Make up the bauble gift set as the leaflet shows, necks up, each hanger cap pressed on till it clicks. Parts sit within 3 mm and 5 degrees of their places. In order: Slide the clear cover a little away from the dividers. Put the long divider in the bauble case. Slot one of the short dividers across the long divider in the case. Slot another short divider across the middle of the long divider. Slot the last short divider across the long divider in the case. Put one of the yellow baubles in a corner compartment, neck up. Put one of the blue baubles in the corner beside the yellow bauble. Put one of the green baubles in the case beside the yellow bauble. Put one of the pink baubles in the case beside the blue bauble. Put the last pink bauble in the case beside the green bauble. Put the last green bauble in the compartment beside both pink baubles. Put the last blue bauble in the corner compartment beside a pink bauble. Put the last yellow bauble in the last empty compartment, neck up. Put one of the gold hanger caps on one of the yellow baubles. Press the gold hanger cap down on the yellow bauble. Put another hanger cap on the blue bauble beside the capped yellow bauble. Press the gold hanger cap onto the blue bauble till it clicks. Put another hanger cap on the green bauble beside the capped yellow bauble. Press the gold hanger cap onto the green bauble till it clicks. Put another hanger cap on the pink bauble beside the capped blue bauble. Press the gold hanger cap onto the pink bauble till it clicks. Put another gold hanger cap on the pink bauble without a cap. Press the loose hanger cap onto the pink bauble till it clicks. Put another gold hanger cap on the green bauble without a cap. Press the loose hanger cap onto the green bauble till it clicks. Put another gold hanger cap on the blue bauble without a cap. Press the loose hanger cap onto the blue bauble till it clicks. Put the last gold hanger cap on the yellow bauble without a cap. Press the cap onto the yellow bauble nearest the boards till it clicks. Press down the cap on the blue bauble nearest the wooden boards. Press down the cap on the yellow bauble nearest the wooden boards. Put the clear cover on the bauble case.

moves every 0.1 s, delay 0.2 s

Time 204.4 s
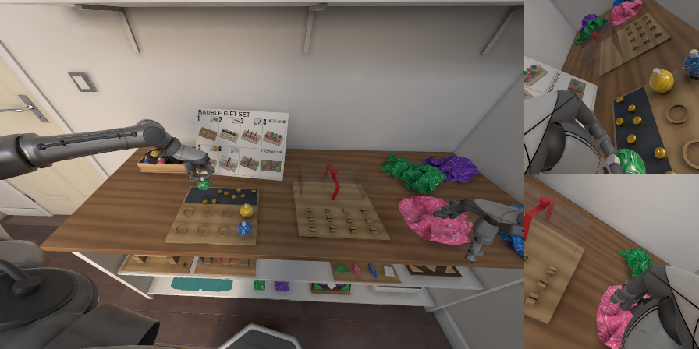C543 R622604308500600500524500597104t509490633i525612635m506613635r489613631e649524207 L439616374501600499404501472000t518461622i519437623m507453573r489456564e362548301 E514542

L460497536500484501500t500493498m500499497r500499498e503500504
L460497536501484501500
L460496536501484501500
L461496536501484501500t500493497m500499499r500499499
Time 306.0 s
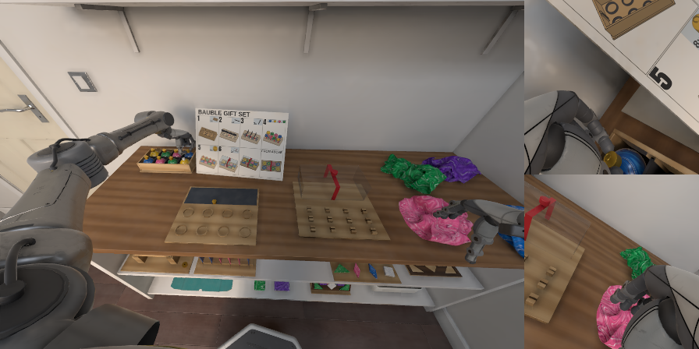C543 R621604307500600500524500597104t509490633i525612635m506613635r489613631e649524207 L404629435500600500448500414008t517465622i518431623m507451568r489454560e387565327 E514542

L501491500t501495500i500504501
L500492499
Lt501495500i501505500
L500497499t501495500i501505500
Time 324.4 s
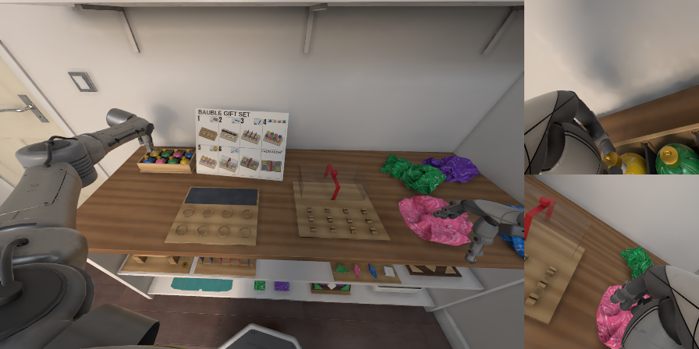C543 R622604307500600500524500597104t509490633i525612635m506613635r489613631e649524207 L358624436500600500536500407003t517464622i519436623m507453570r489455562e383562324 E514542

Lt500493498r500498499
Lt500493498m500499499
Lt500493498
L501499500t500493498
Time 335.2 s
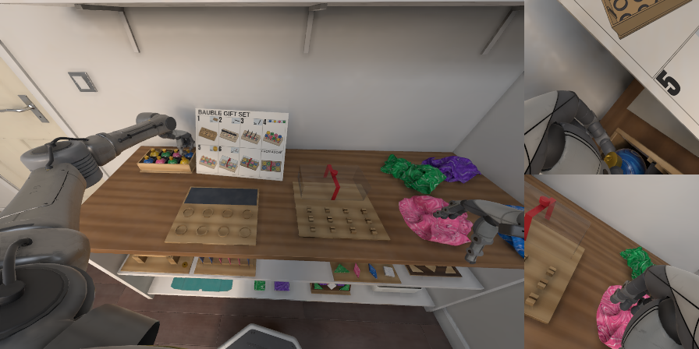C543 R622604307500600500524500597104t509490633i525612635m506613635r489613631e649524207 L404629435500600500458500409004t517464622i519435624m507453578r489456569e386564326 E514542

Lt500492498i501508497m500500497r500500497
Lt500492498m500500497r500500497
hold
Lt500492497m500500497r500499497
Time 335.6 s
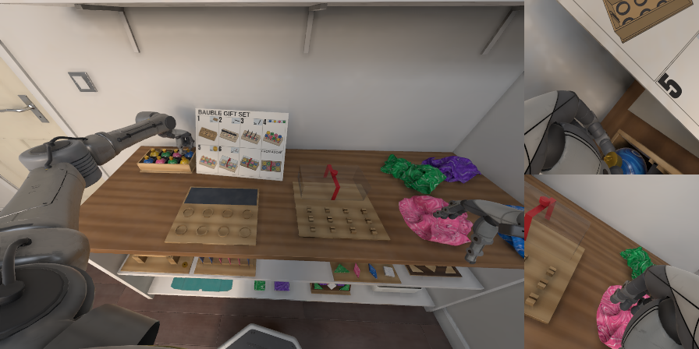C543 R621604307500600500524500597104t509490633i525612635m506613635r489613631e649524207 L404628435500600500458500409004t517464622i519436623m507453574r490456566e386564326 E514542

hold
L500499498500500501500t500492498m500500497r500499497
L500501498t500493498i501507497m500500497e503498503
L500502498t500497499i500503499m500500499r500500499
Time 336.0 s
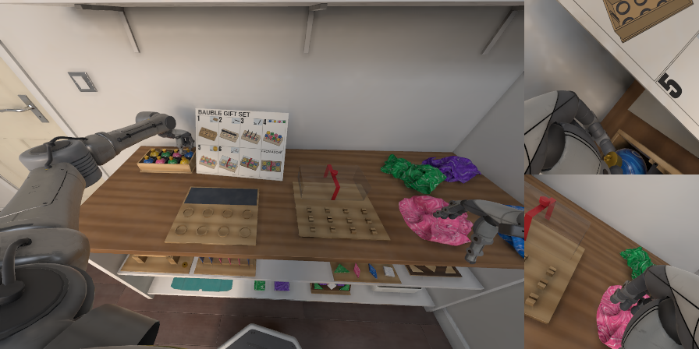C543 R621604307500600500524500597104t509490633i525612635m506613635r489613631e649524207 L404628435500600500458500409003t517464622i519435624m507453571r489455563e386564326 E514542

Lt500500499i500499500m500500502r500500501
L500501498t500501500
hold
Lt500501500i500500499
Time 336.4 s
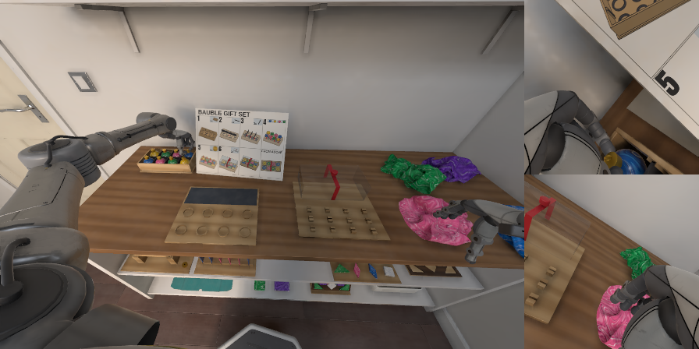C543 R621604307500600500524500597104t509490633i525612635m506613635r489613631e649524207 L404629435499600500458500409005t517465622i518434624m507453570r489455562e385563326 E514542

Lt500502500i500498500
L500499499t499506500i499494500m500500501r500501502
L500498499m500500505r500501505
L500493499t499503500m500500506r500501506
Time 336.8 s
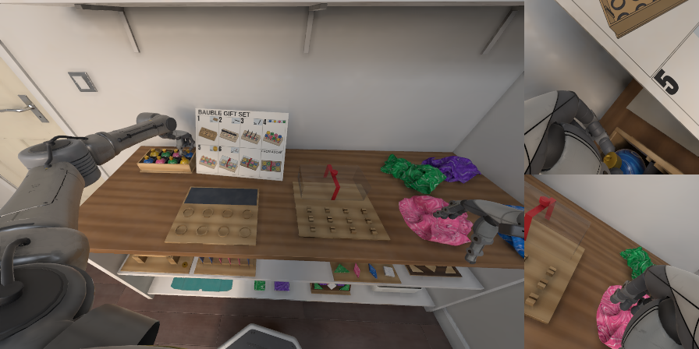C543 R621604307500600500524500597104t509490633i525612635m506613635r489613631e649524207 L404629435499600500458500409008t517467622i518433624m507453571r489455563e385563326 E514542

L500487498i500499500m500500506r500501505
L499479492m500500504r500500504
L498474485
L495482475
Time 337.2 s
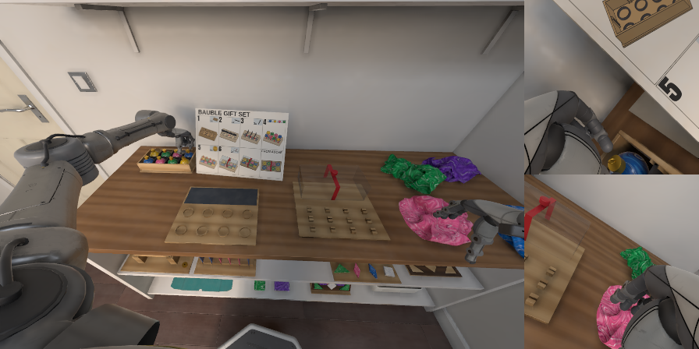C543 R621604307500600500524500597104t509490633i525612635m506613635r489613631e649524207 L404626434499600500458500409014t516471622i518428624m507453578r490457569e385562326 E514542

L494495466
L494503469499500499500
L496505478
L499503489
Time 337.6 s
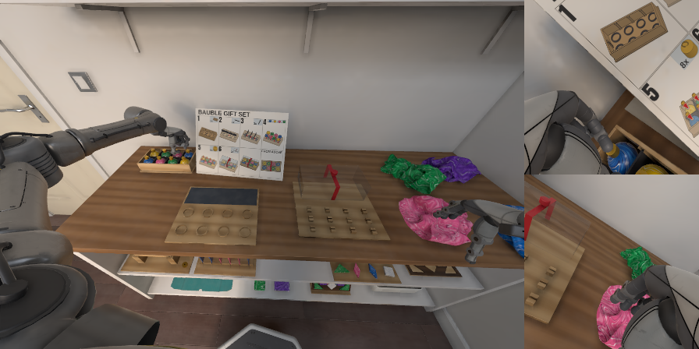C543 R622604307500600500524500597104t509490633i525612635m506613635r489613631e649524207 L402620423499600500458500409014t516471622i518428624m507453579r489456571e374556317 E514542

hold
hold
L500499498
hold
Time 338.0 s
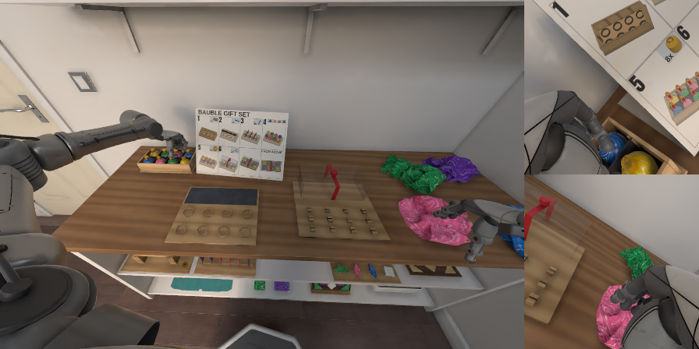C543 R622604308500600500524500597104t509490633i525612635m506613635r489613631e649524207 L401622420500600500458500409014t516471622i518428624m507453579r489456571e370555313 E514542

L502502499
L505506500500501499500
L506510500
L504512499t500499500i500501500e504504505
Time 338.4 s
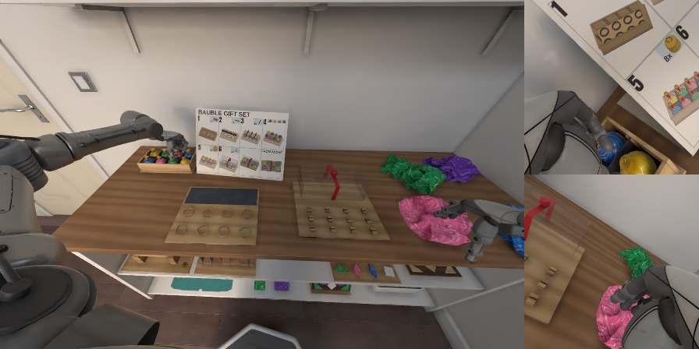C543 R622604308500600500524500597104t509490633i525612635m506613635r489613631e649524207 L402623420500600499457499409014t516471622i518428624m507453579r489456571e371555313 E514542

L502511499t501496500i501505500
L500509499
L500506499t501495500i501505500
L500502499t501496500i500505500
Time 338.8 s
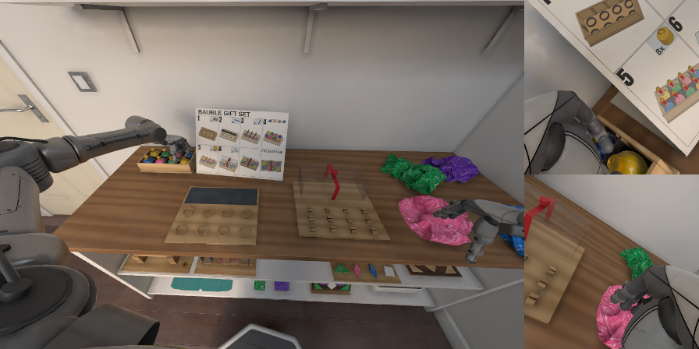C543 R622603307500600500524500597104t509490633i525612635m506613635r489613631e649524207 L403628420501600499457500410011t517469622i518430624m507453579r489456571e372557314 E514542

Lt501496500i500505500
Lt500500501i500501500
Lt500497499i500503498
L500498499t500494498i501506497m500500497r500500497
L500496499t500492497i501508496
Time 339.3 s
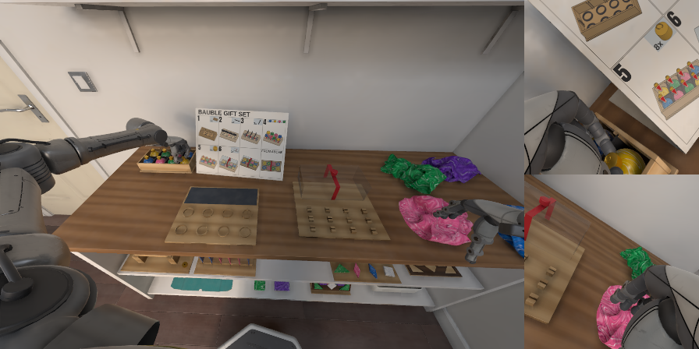C543 R622603307500600500524500597104t509490633i525612635m506613635r489613631e649524207 L403629420501600499457500410005t517465623i518435624m507453579r489456571e372558314 E514542

L500495499t500493498i501507497m500500496r500500497
Lt500492498i501507497m500500497r500500497
Lt500492498m500500497r500500497
Lt500492498m500500497r500500497
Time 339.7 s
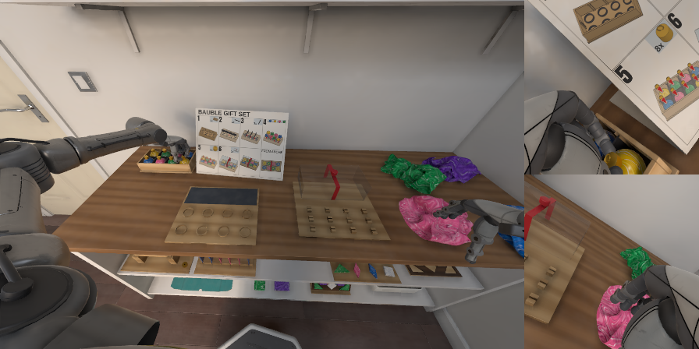C543 R622603307500600500524500597104t509490633i525612635m506613635r489613631e649524207 L403628420501600499457500410004t517464622i519436623m507453576r490456568e372557314 E514542

Lt500493498m500500497r500500497
L500499499501500500500
L501500499t500493498m500500497r500499497
L501501499501500500500
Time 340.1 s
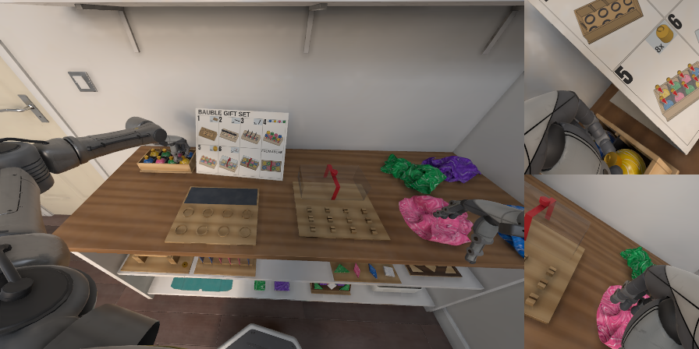C543 R622603307500600500524500597104t509490633i525612635m506613635r489613631e649524207 L403628420501600499457500410003t517464622i519436623m507453572r490456564e372557314 E514542

L501502499t500494498i501506498m500500498
L500502499501500501500t500497499i500503499m500500501r500500501
Lt500501500i500500499r500501502
Li500499500
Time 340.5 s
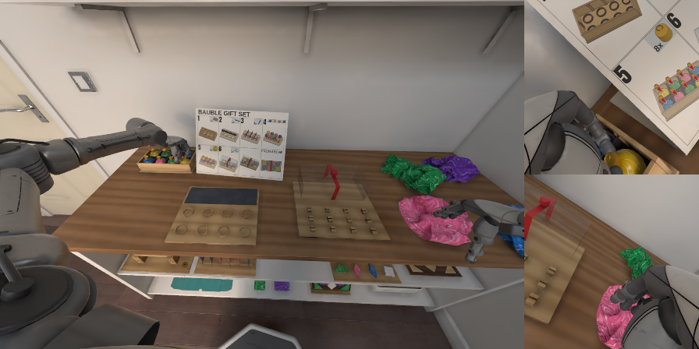C543 R622603307500600500524500597104t509490633i525612635m506613635r489613631e649524207 L403629420501600501457501410003t517464622i519436623m507453570r489455562e372558314 E514542

Lt500501500m500500501
Lt500501500i500499500
Lt500502500i500498500
Lt499505500i499494500m500500502r500500501
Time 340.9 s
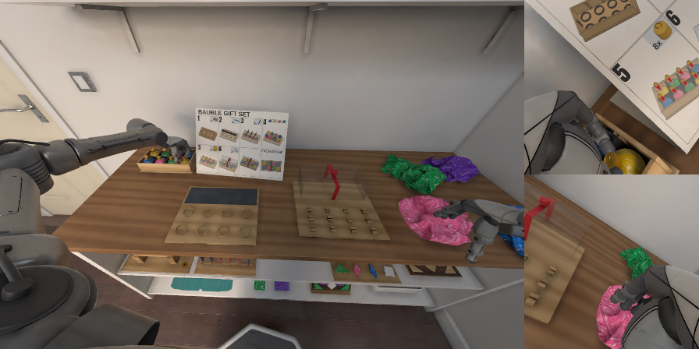C543 R622603307500600500524500597104t509490633i525612635m506613635r489613631e649524207 L403629420500600501457501410006t517466622i518434624m507453571r490456564e371558314 E514542

Lm500500505r500500504
Lm499500506r500501506
L500497499t500501500i500499500m499500506
L500490499r500500504
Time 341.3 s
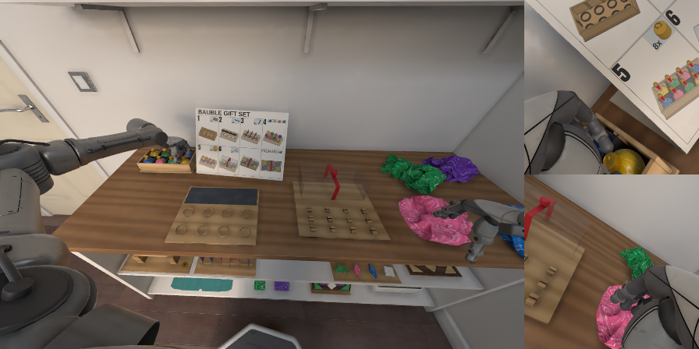C543 R622603307500600500524500597104t509490633i525612635m506613635r489613631e649524207 L403629420500600501457501410013t516470622i518428624m507453576r490456567e371558314 E514542

L502479499
L506465497500499500500m500500501
L513457495500498500500m500500501
L528461492500498500500
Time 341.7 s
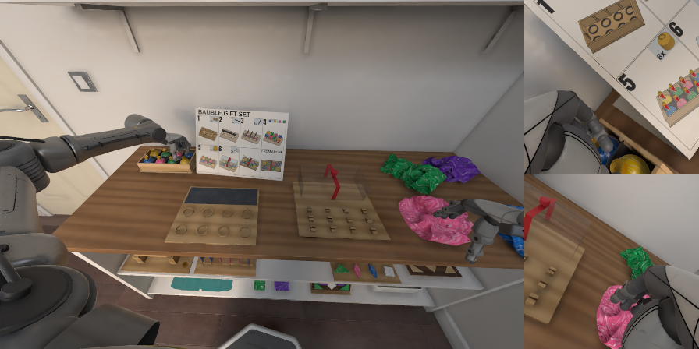C543 R622603307500600500524500597104t509490633i525612635m506613635r489613631e649524207 L404623420500600501457501410014t516471622i518428624m506453579r490457571e371556313 E514542

L541469490500498500500
L549481489499498499500
L552489488499498499500e509499510
L554495488e512502514
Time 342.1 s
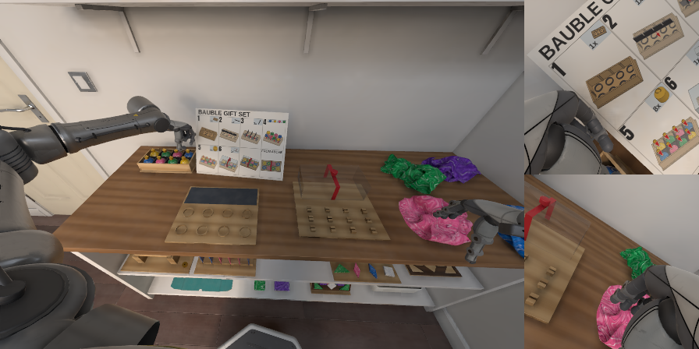C543 R622603308500600500524500597104t509490633i525612635m506613635r489613631e649524207 L417608417500600502460501408014t516471622i518428624m506453580r490456571e370550313 E514542

L554496487500499500500
L554497487500498500500
L554498487
L554497487500499499500
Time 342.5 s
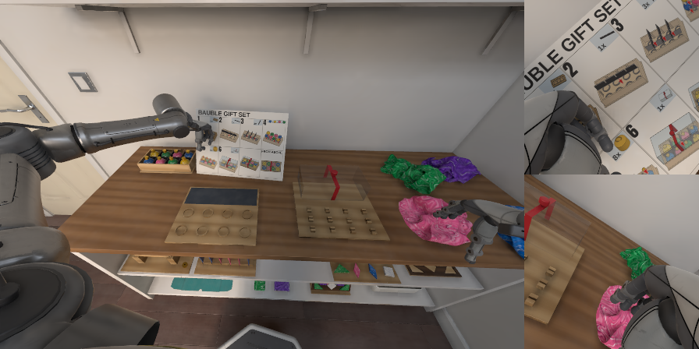C543 R622604308500600500524500597104t509490633i525612635m506613635r489613631e649524207 L441606412500600501463501407014t516471622i518428624m506453580r490456571e374551317 E514542

L554497487500498500500
L553497487500498500500e529508523
L554497487e532507523
L554497487500499500500e535508523
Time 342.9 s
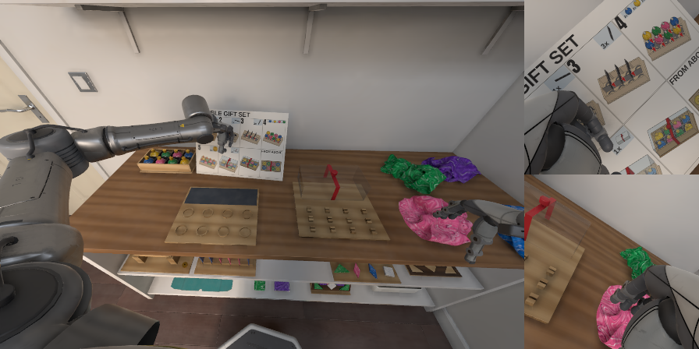C543 R621604307500600500524500597104t509490633i525612635m506613635r489613631e649524207 L464606407500600501465501406014t516471622i518428624m506453580r490456571e383555326 E514542

L554497487500498500500e537508522
L553497487e539507521
L553496487500499499500e542505520
L553497487500498499500
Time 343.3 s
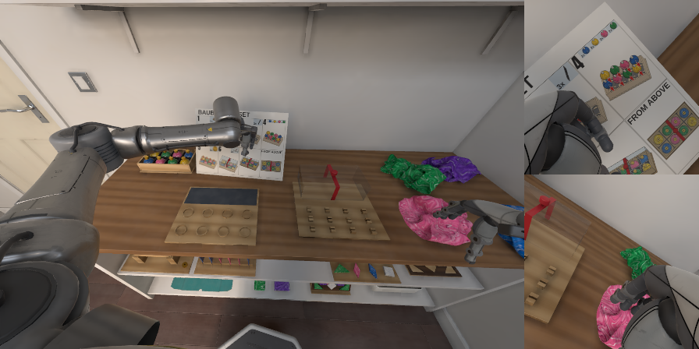C543 R621604307500600500524500597104t509490633i525612635m506613635r489613631e649524207 L491604401500600501468501405014t516471622i518428624m506453580r490456571e401559337 E514542

L553497487
L553497488500499500500
L553497488500498500500
L553497487e550500509
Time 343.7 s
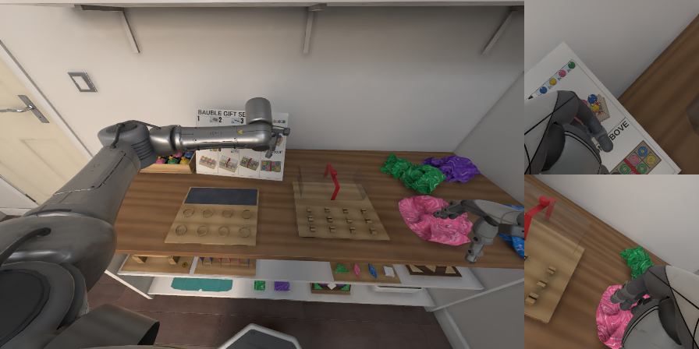C543 R621604307500600500524500597104t509490633i525612635m506613635r489613631e649524207 L514603396500600500470500405014t516471622i518428624m506453580r490456571e421561344 E514542

L553496487501499500500e550498506
L552496487501498500500e552500503
L552497487e553500500
L552497487500498499500e553498497
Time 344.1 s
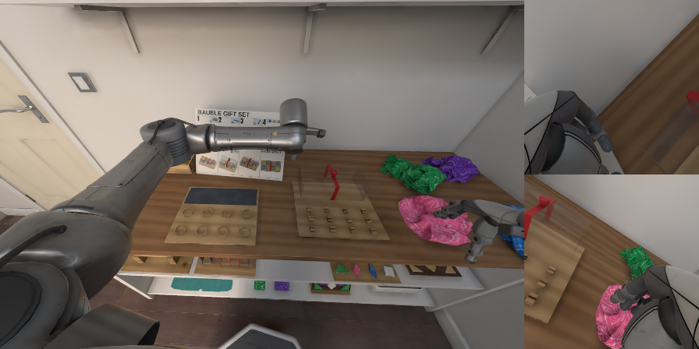C543 R621604307500600500524500597104t509490633i525612635m506613635r489613631e649524207 L535602391500600500472500404014t516471622i518428624m506453580r490456571e437561347 E514542

L552497487e556496495
L550497487500499500500
L546496489501499500500
L535497491501499499500
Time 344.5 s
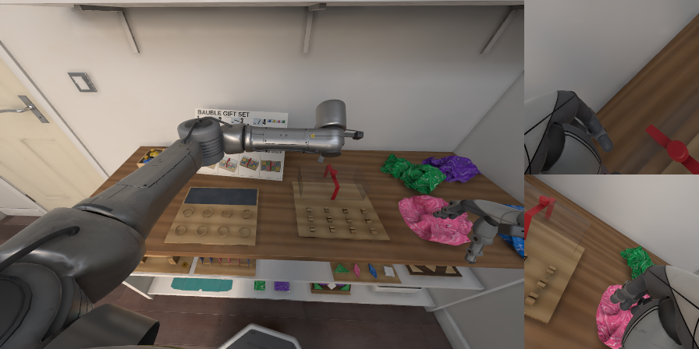C543 R621603307500600500524500597104t509490633i525612635m506613635r489613631e648524207 L561601385499600499475499403014t516471622i518428624m506453580r490456571e466558345 E514542

L522498494501499499500
L509498497
hold
L498499500
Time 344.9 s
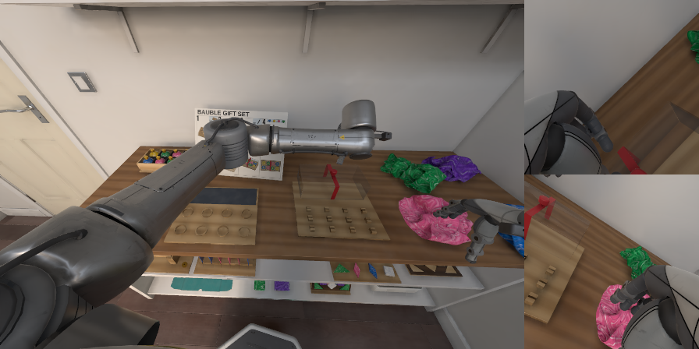C543 R621603307500600500524500597104t509490633i525612635m506613635r489613631e648524207 L572600383499600500476500403014t516471622i518428624m506453580r490456571e476558342 E514542

hold
hold
hold
L497499499
hold
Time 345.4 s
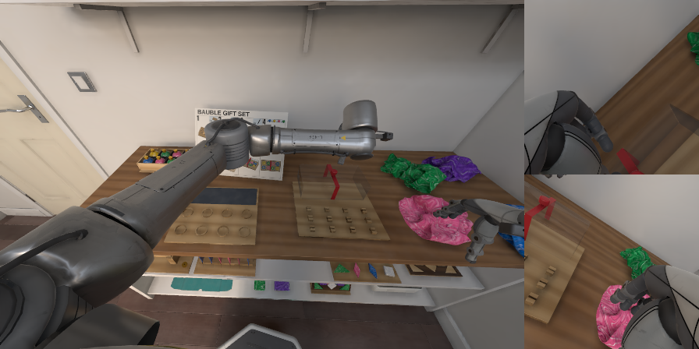C543 R621603307500600500524500597104t509490633i525612635m506613635r489613631e648524207 L572600383500600500476500403014t516471622i518428624m506453580r490456571e477558342 E514542

hold
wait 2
Lt499503504i500495505m500500506
Lt497515510i501481511m499497523
Lt494529512i504469511m498473546
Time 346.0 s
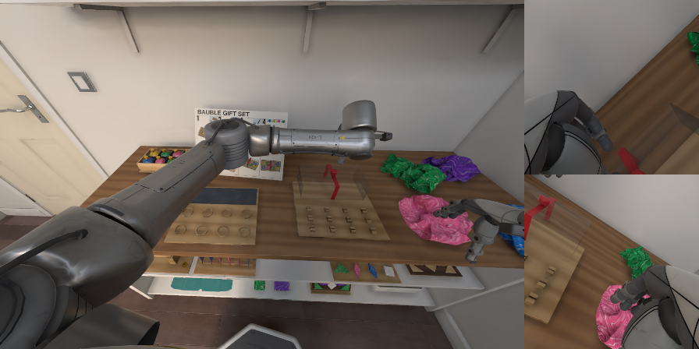C543 R621603307500600500524500597104t509490633i525612635m506613635r489613631e648524207 L572600383500600500476500403014t516471622i518428624m506453580r490456571e477558342 E514542

Lt494534507i504468505m500448547
Li506483501m501439530
Li505492499m502464509
Lt499505499m501480501
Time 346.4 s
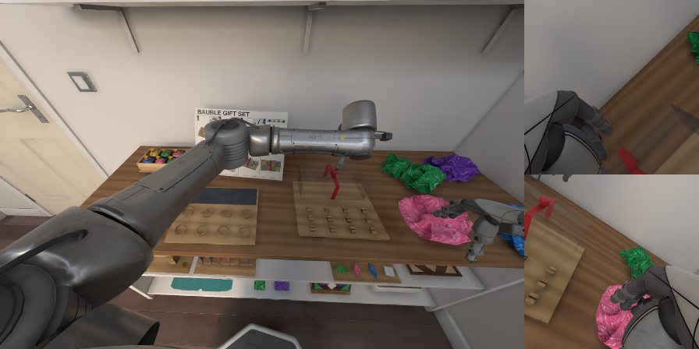C543 R621603307500600500524500597104t509490633i525612635m506613635r489613631e648524207 L572600383500600500476500403081t510502635i521392636m505418632r490456571e477558342 E514542

Li502498499
L498499500t500498500i500502500m500503500
L497502501500503500500t501493501i500505501m500511500
L496504501500506500500t502490501i500508501m500511500
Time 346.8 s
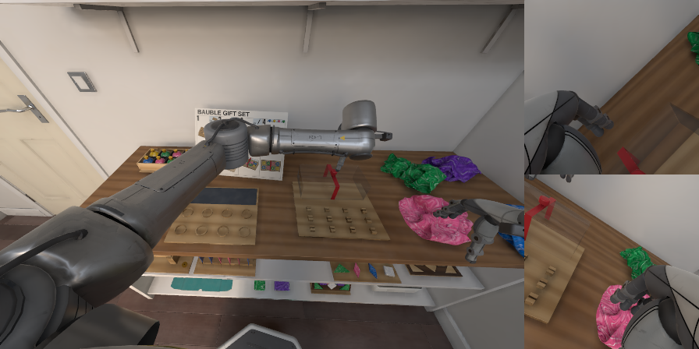C543 R621603307500600500524500597104t509490633i525612635m506613635r489613631e648524207 L572600383500600500476500403103t509510633i526389635m507388636r490456571e477558342 E514542

L495506501500508500500t502489500i500510500m500509500
L496508501500508500500t502490500i500510500m500509500
L497509501500509499500t502490500i500509500m500510500e492503502
L498509500500509499500t502490500i500509500m500511500
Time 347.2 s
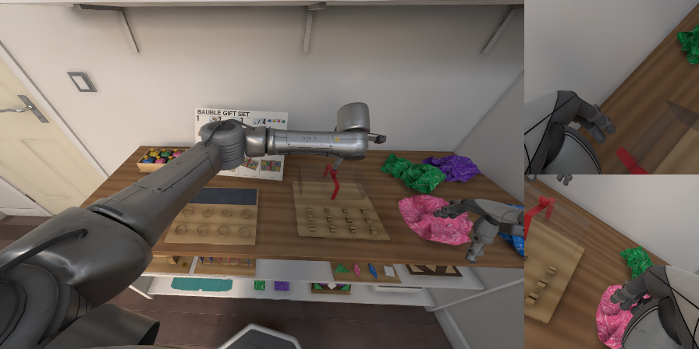C543 R621603307500600500524500597104t509490633i525612635m506613635r489613631e648524207 L570603384499600500468500405081t511498634i525399636m507402636r490456571e474559342 E514542

L497509500500509500500t502489500i500510500m500511500
L497509500500509500500t502490500i500509500m500511500
L498508500500508499500t502490500i500510499m500505499
L499506499500506499500t501493500i500510499m500505499
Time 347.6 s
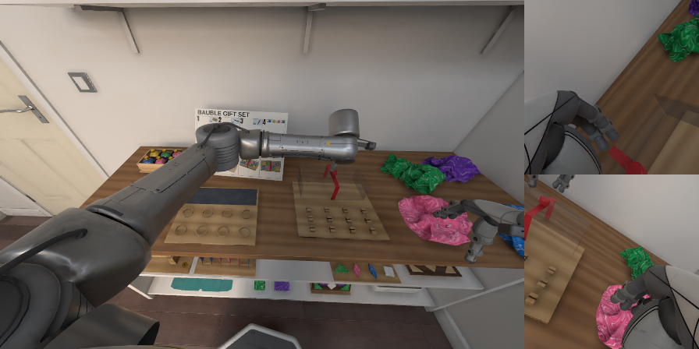C543 R621604307500600500524500597104t509490633i525612635m506613635r489613631e649524207 L570608385499600500455500411056t513485634i525411636m507415636r490456571e470561343 E514542

L499503499500503500500t500499500i500502500
Lt500495499i500502500m500506499r500500497
Lt500499500i500501500m500501500r500500501
Lr500500501
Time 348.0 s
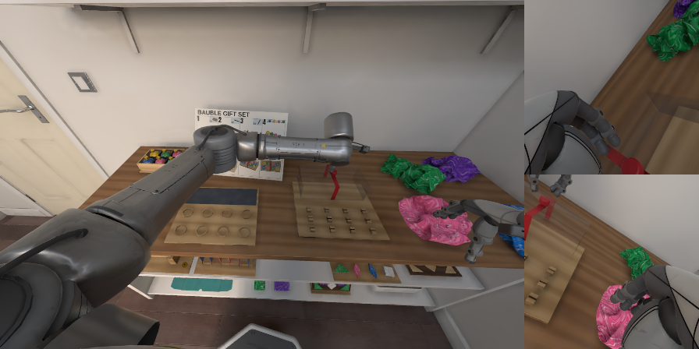C543 R621604307500600500524500597104t509490633i525612635m506613635r489613631e649524207 L570611385500600500449500414041t514478634i525419635m507421635r490456571e468563344 E514542

L499500498
L502505496t500497500i500501500m500501500
L505511495500500499500t501490498i500504499m500504499r500500497
L503514496t500498500i500503500m500502500r499500500
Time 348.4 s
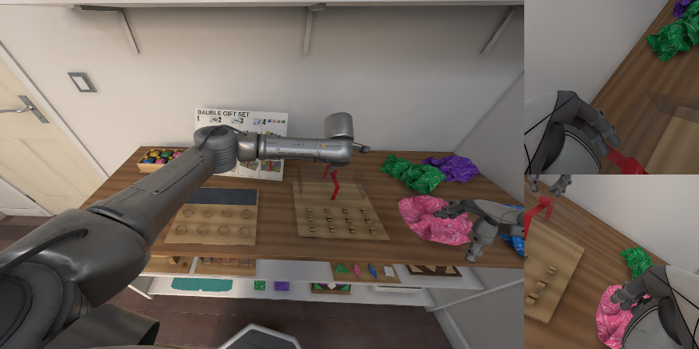C543 R621604307500600500524500597104t509490633i525612635m506613635r489613631e649524207 L571612384500600500449500414038t514476634i525421635m507422635r490456571e469564343 E514542

L500513498t500497501i500504501m500503501
L498508499t500500501i500502501m500503501r500500502
Lt500497500i500504500
Lt501496500i500506500m500505500
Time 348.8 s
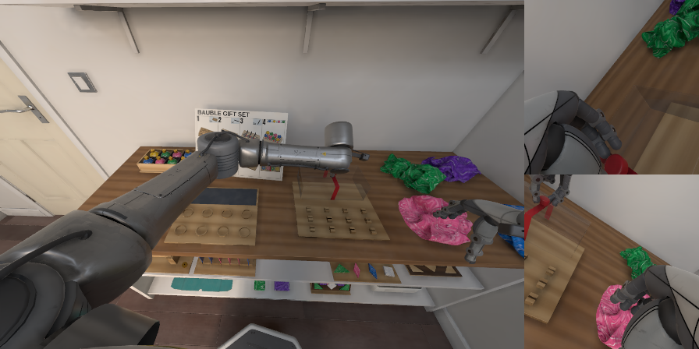C543 R621604307500600500524500597104t509490633i525612635m506613635r489613631e648524207 L572617383501600500449500414029t515471634i525425636m507426635r489456571e470568342 E514542

Lt501496500i500506500m500505500
Li500505500m500505500
Lt500502500i500506500m500505500
Li500506500m501500500
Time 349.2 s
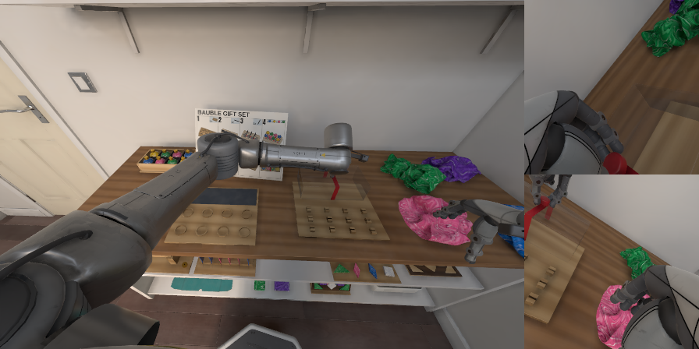C543 R621604307500600500524500597104t509490633i525612635m506613635r489613631e649524207 L572617383501600500449501414021t515469634i525431636m507431635r489456572e470568343 E514542

Lt501494499i500503499m500502499r500500499
Lt501485496i499505497m500505497r500500497
Lt502478494i498509496m499509496
L499498499t501485496i498507497m500507497r500500497
L499493500t501486496r500500497
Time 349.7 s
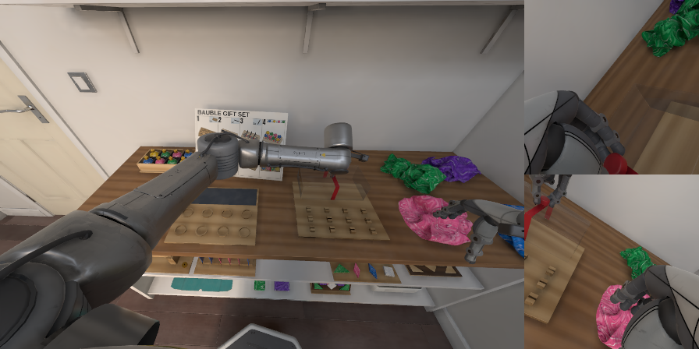C543 R621604307500600500524500597104t509490633i525612635m506613635r489613631e648524207 L572617383501600500449501414019t515468634i526434636m507433635r489456571e469568343 E514542

L499486500t501486496i499508498r500500497
L498477499500500500500t501485495m499508497r500500497
L494468498t501482495i499510497m499509497r500500497
L485459497500501500500t501480493i498510496m499510496r500499497e486476506
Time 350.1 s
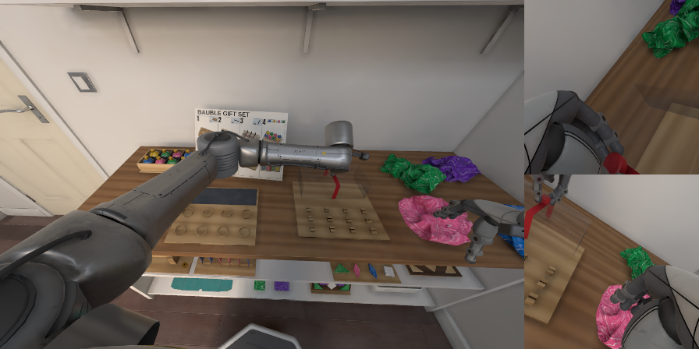C543 R621604307500600500524500597104t509490633i525612635m506613635r489613631e648524207 L572615383501600500449500414018t516467634i525434635m507433635r489456567e469566343 E514542

L474457497500503500500t501480494i498511496r500499497e475476508
L461465496500504500500t501479493m500510496r500499497e464482509
L451476495499504500500t501479494r500499498e452491507
L446488494499505500500t501479493e449496505
